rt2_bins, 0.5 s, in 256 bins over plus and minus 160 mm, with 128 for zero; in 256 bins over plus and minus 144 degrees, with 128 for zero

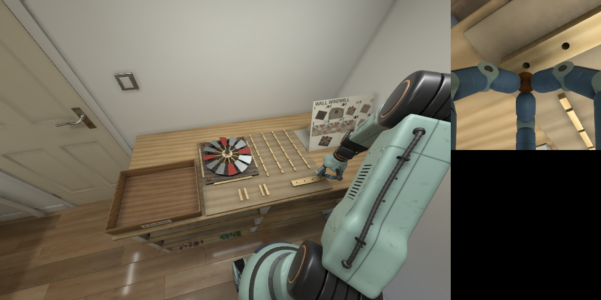R 329 -378 893, 0 -1 -100, 86 50 0, 12, tips 0 -14 132, 12 7 133, -12 7 133. Base. Head -12 50. Camera 45 194 1561, 63 -13 -77, -21 -98 0

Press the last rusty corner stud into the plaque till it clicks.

0 149 190 169 128 128 131 255 128 128 128 128 128 127 129 128 127 128 128 128 128 128
